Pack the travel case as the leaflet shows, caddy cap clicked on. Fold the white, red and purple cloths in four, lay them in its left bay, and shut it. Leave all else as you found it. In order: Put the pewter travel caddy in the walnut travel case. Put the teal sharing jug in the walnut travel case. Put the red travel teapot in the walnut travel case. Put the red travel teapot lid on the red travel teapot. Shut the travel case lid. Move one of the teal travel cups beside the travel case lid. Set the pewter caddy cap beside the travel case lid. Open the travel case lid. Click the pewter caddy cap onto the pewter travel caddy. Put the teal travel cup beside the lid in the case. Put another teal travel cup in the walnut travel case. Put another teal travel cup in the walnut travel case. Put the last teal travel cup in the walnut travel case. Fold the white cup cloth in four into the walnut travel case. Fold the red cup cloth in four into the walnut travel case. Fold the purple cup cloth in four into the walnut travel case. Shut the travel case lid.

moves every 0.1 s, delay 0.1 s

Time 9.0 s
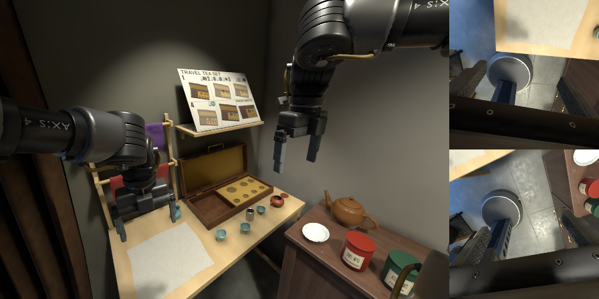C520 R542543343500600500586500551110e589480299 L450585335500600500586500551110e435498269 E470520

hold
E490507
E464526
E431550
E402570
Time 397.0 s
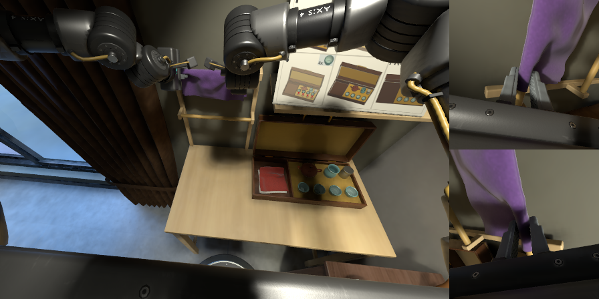C551 R511570392504547588504412547018e562511319 L464570396519547586496588453019e393518320 E505552

R500497496 L500498496
R500497496 L500498496
R500497497 L500498496
R500497496e495494497 L500498496
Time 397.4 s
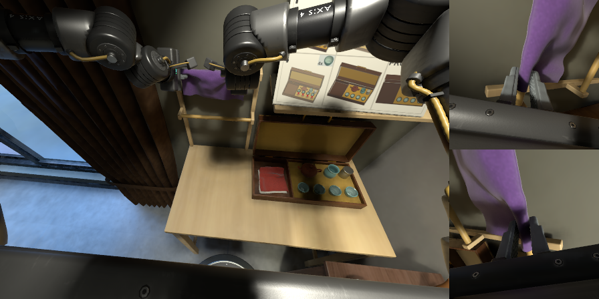C551 R511570391504547588504412547018e562510319 L464570396519547586496588453018e393517320 E505552

R500497496e493491495 L500497495
R499497495e493491495 L500497495
R499497495 L500497495
R500497496 L500498496
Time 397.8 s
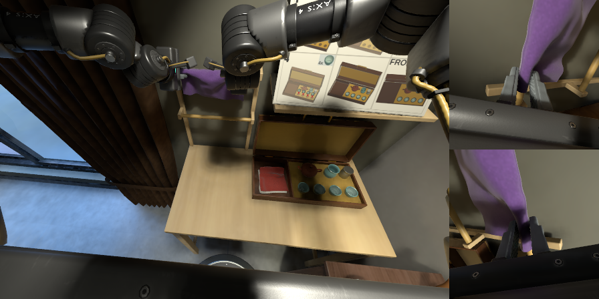C551 R511569390504547588504412547018e560507317 L464569395519547586496588453018e393516320 E505552

R500497497 L500498496
R500498497501500500497 L500498496
R500498497501500500496
R500498497500500499508 L499499497500500500497
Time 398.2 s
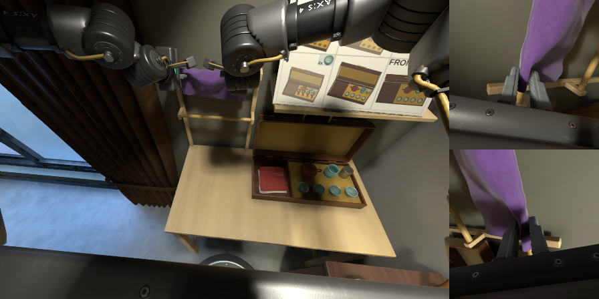C551 R511569390504547588504412546017e560507317 L464569394519547586496588453017e393515320 E505552

R500498499500500500497 L499499498500500500496
R500500499 L500499499500500500508
L500499499500500500497
R500500498
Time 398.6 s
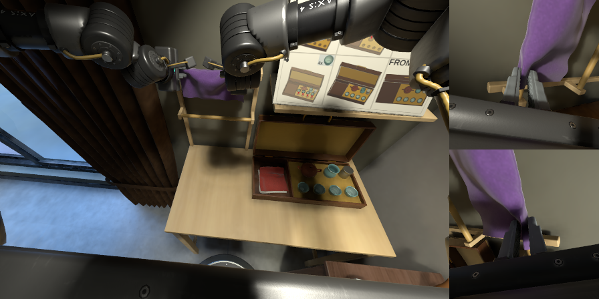C551 R511568389504547588504412546011e560506317 L464569393519547586496588453013e392515319 E505552

R500499498500500499497 L500499498
R500498498 L500499498500500500496
R500499499500500500497 L500499499500500500508
R500500499 L500499499
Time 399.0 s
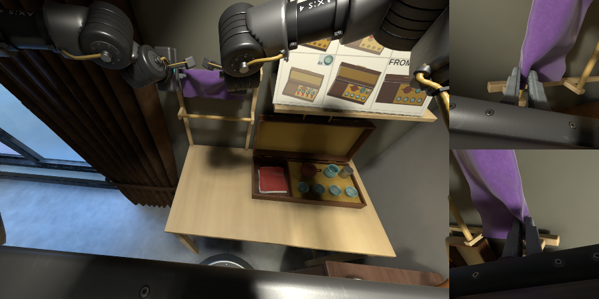C551 R511568388504547588504412546002e560506317 L464568393519547586496588453012e392515319 E505552

R500500499 L500499499500500500497
hold
R500499498e497496498 L500499499
Re495493496 L500499498
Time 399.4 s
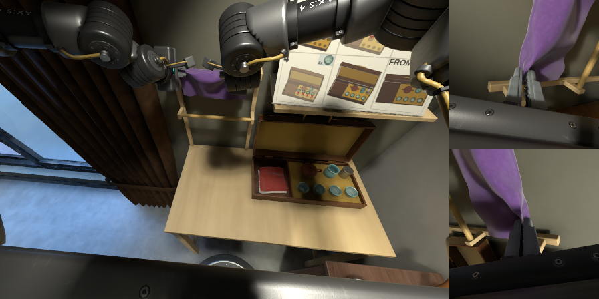C551 R511568388504547588504412546002e560506317 L463568392519547586496588453006e392515319 E505552

R500499499 L500499499500500500497
hold
hold
hold
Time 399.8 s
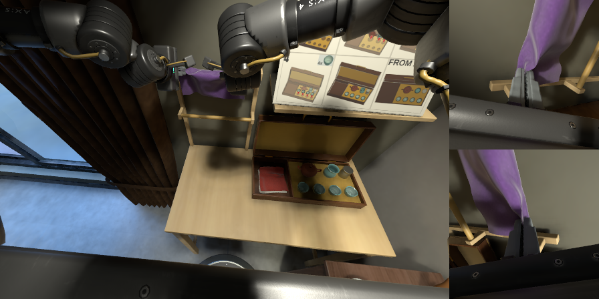C551 R511567388504546588504411546002e559504316 L464567392519547586496588453002e392514319 E505552

L500502501
L500502501500500500508
hold
hold
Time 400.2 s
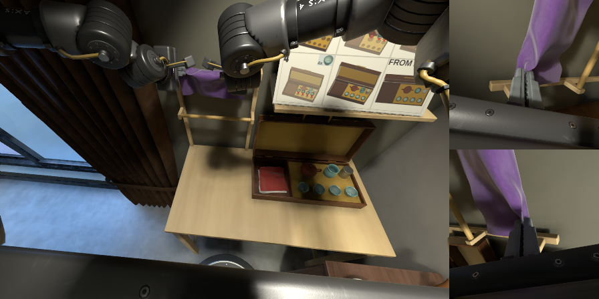C551 R511567388504547588504412546002e559504316 L464567392519546587496589454003e392514319 E505552

hold
L500501501
hold
hold
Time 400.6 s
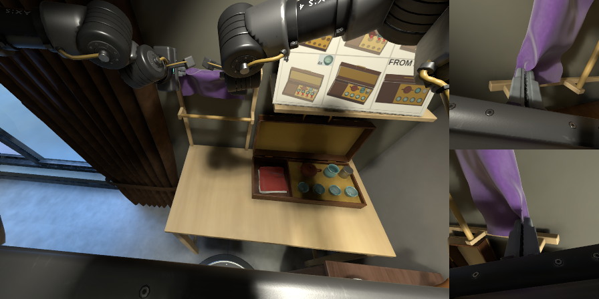C551 R511567388504547588504412546002e559504316 L464567392519546587496588454003e392514319 E505552

hold
hold
R500498494498499501500 L499499495498500500506
R499497488497498501500 L499497489496500501500
R499495484496498502500 L499495484495500501500
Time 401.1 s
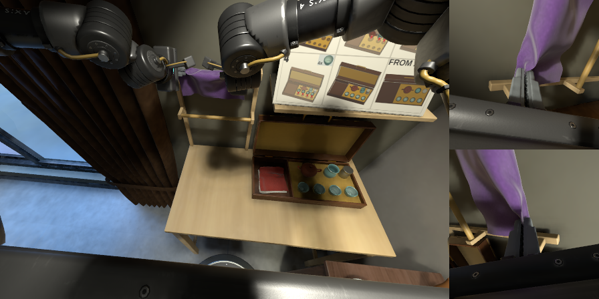C551 R511567387504547588504412547002e559503315 L463567391519547586496588453002e392514319 E505552

R499495483496497502500 L500494483496500500500
R500495482496497502500 L499494483496500500500
R499496483496497502500e507486492 L498495484495499501500
R497498481493497503500e505481488 L497498481493499501500
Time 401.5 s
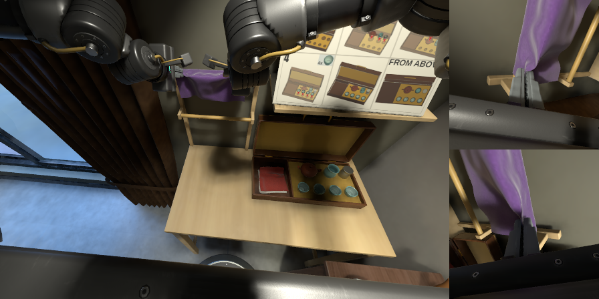C551 R510565380499552585505415552002e563500314 L463565385519552583495585448002e392510317 E505552

R496500477490497504500e509483489 L496500477490499501500
R495501473489496504500 L495501474489500502500
R495501473489496504500 L495500473489500502500e500483489
R495501474489496504500 L495501473488499502500
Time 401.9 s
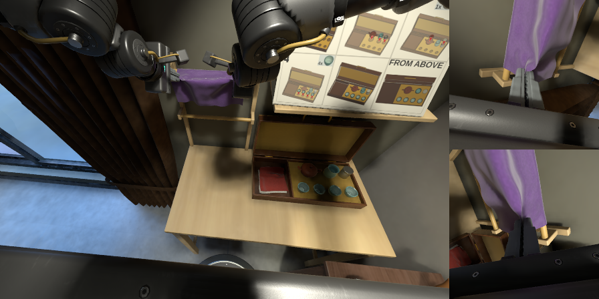C551 R509565371492562578506422562002e567494310 L461565375517562576494578438002e392504313 E505552

R495502475489497504500 L495502475488499502500
R495511477489498504500 L496511479489500502500
R496520480490500503500 L496519484490501502500
R496525482490501503500 L497525486490502502500
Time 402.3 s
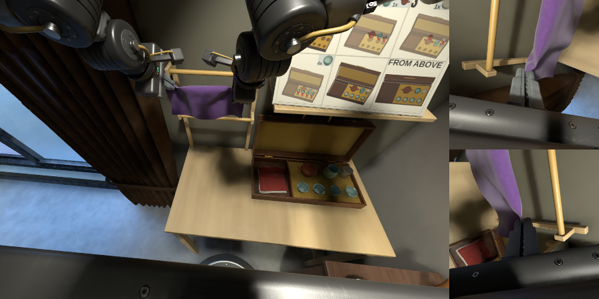C551 R507567361486572568507432573002e572493309 L459567365515574566493567426002e391499310 E505552

R496525483491501503500 L497525487491502502500
R496524482491502503500e498509506 L497525486491502502500
R496523481491502503500e497509506 L497523485491502503500
R496524480491501502500e498511507 L497524484491502503500
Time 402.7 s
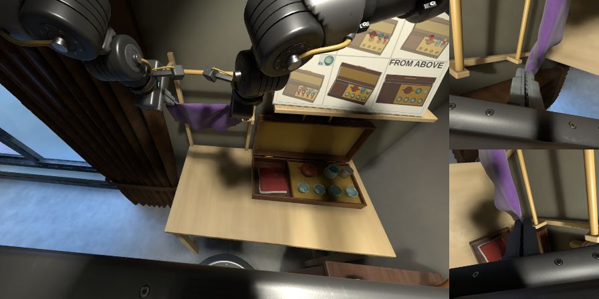C551 R505577353483579558511443581002e572498311 L458577359514582555489557418002e391503312 E505552

R497525482491501502500e500513508 L497524485491502502500
R500528486492503502500e499515509 L501528491492503502500
R503531490493504501500 L504531497494504502500
R504533492494505501500 L506533500495504502500
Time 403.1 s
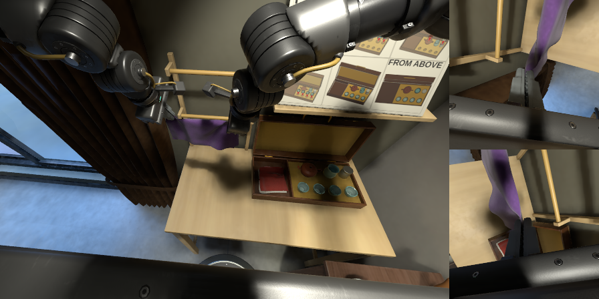C551 R504588346482585549515453587002e571503315 L457587354513589544485546412002e392507315 E505552

R505533493495505501500 L507533500495504502500e507517513
R505533492495505501500 L507533500495505502500e509518513
R504532491494505500500 L507532499495505502500e507518512
R504532490494506500500 L506533499495505501500
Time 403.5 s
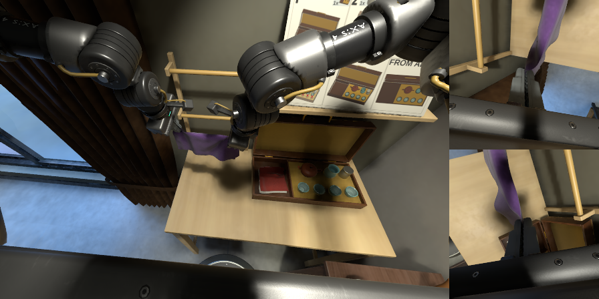C551 R506601343484589543522460589002e570511319 L460601354513592537478539411002e395514321 E505552

R504532491494506500500e498528510 L506532499495505501500
R504532492495505501500e500528509 L506532499495505502500
R504532492495505501500e500527508 L507532500495505502500
R506529493495505500500e498522506 L509529500496504502500
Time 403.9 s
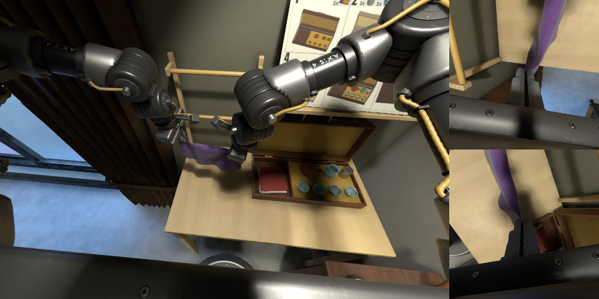C551 R508614339487592537529468590002e569522323 L462614354513595529471532410002e399523326 E505552

R508526493496505499500 L510526500497504502500
R508524493496505499500 L510524500498504502500
R508524493496505499500 L511524500498504502500
R508523494496505499500 L511523500498504502500
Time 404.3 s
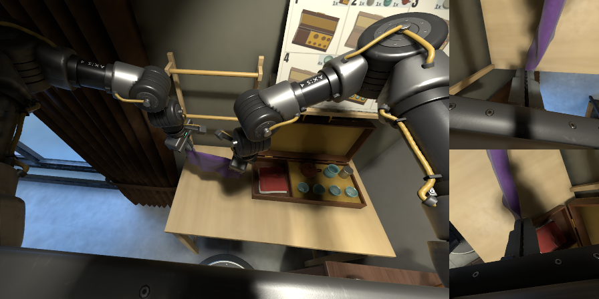C551 R510626337491594532535473590002e568531325 L466626354512597523464526410002e404531330 E505552

R508524494496505498500 L512524500498505502500
R508525494496505498500 L512524501498505501500
R508524494497505499500 L511524501498504501500
R508524493497505499500 L510524500498504502500e519515506
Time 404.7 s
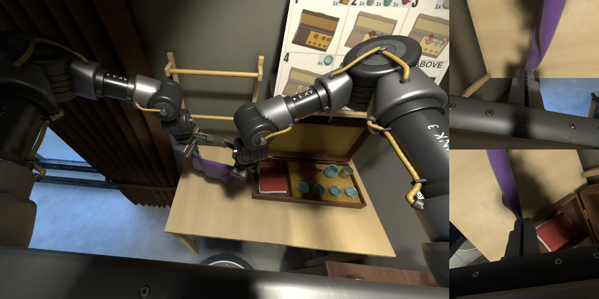C551 R513636334495596527541477588002e568538327 L471636354511597520458522412002e411538333 E505552

R508524493496505499500 L511523500498504502500e518513505
R508524493496505499500 L512524500498504502500e520515505
R508522494497505499500 L511522500498504502500
R505514496498504499500 L506514500499503501500
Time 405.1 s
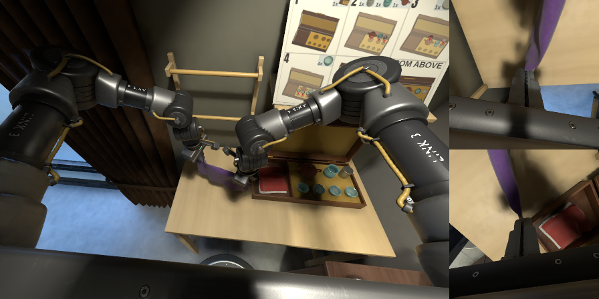C551 R517647332498597522547481586002e568547327 L475647355509598516452518414002e418545335 E505552

L502506500
hold
hold
hold
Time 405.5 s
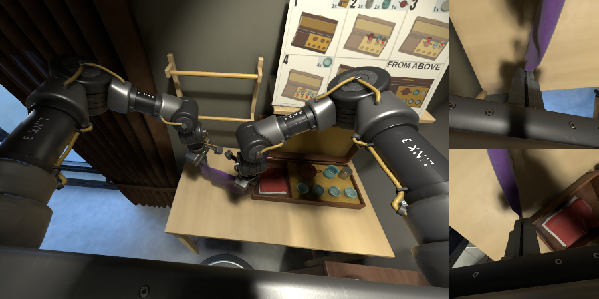C551 R518651331500598521550482585002e568551327 L477651355509599515450517415002e421549336 E505552

hold
L500500500
hold
hold
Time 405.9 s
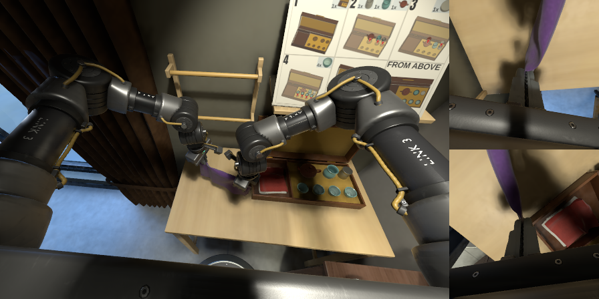C551 R518651331500598521550482585002e568551327 L477651355509599515450517415002e421548336 E505552

hold
hold
hold
hold
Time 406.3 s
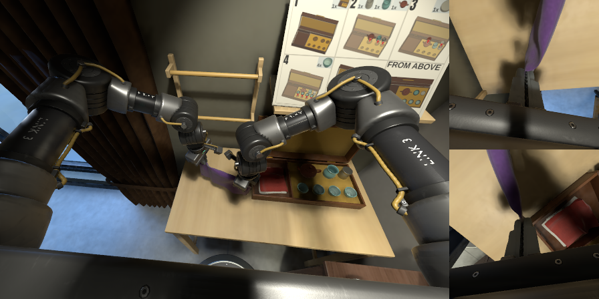C551 R518651331500598521550482585002e568551327 L477651355509599515450517415002e421549336 E505552

hold
hold
hold
hold
R500507500 L500507499
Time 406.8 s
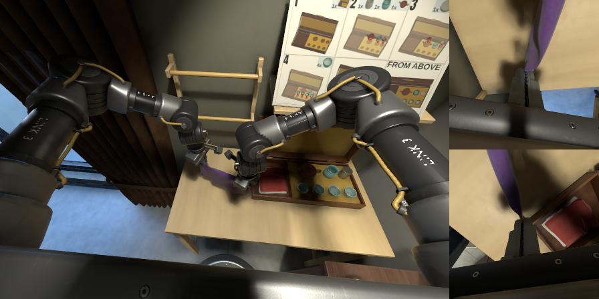C551 R518651331500598521550482585002e568550327 L477651355509599515450517415002e421548336 E505552

R500514499499500500500 L499513499499500501500
R500517498 L499517499
R500516497499500501500 L499516499
R497515494 L497515495
